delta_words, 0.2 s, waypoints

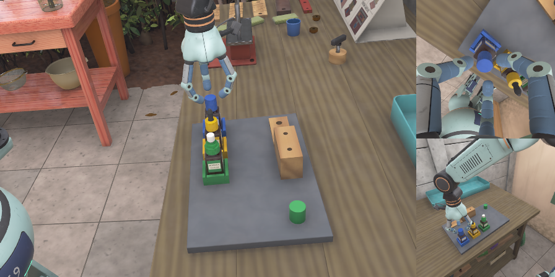R -55 472 788, 0 100 0, 15 0 -99, 40, tips 0 -28 146, 26 10 146, -22 17 146. Camera 1423, -7 60 79, 99 12 0

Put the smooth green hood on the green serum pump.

R right 13 up 29 near 24 tipaway 0 open 1t500500499i500504500m497498500
